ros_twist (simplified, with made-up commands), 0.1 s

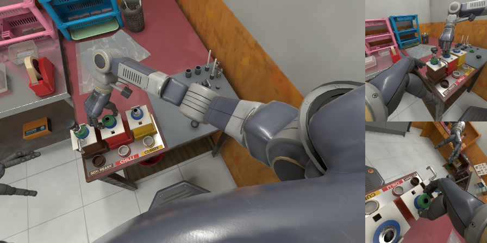R 475 130 158, 0 -1 -100, -42 91 -1, 48, tips 15 15 124, 24 78 126, 7 79 126, -10 40 66, -21 39 60. L 350 374 191, 4 -61 -79, -92 28 -26, 96, tips 15 12 123, 21 -106 124, 4 -106 125, -13 -107 122, -28 -104 102. Base. Head -22 64. Camera 91 -21 763, 40 -16 -90, -37 -93 0

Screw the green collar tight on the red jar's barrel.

right_twist: {linear: {x: 0.000, y: 0.000, z: 0.000}, angular: {x: 0.00, y: 0.00, z: 0.00}}
right_gripper: {position: 0.048}
right_thumb: {thumb_x: 0.000, thumb_y: 0.000, thumb_z: 0.000}
right_index: {index_x: 0.000, index_y: 0.000, index_z: 0.000}
right_middle: {middle_x: 0.000, middle_y: 0.000, middle_z: 0.000}
right_ring: {ring_x: 0.000, ring_y: 0.000, ring_z: 0.000}
right_little: {little_x: 0.000, little_y: 0.000, little_z: 0.000}
left_twist: {linear: {x: 0.000, y: 0.000, z: 0.000}, angular: {x: 0.00, y: 0.00, z: 0.00}}
left_gripper: {position: 0.096}
left_thumb: {thumb_x: 0.000, thumb_y: 0.000, thumb_z: 0.000}
left_index: {index_x: 0.000, index_y: 0.000, index_z: 0.000}
left_middle: {middle_x: 0.000, middle_y: 0.000, middle_z: 0.000}
left_ring: {ring_x: 0.000, ring_y: 0.000, ring_z: 0.000}
left_little: {little_x: 0.000, little_y: 0.000, little_z: 0.000}
cmd_vel: {linear: {x: 0.000, y: 0.000}, angular: {z: 0.00}}
head: {pan: 0.00, tilt: 0.00}
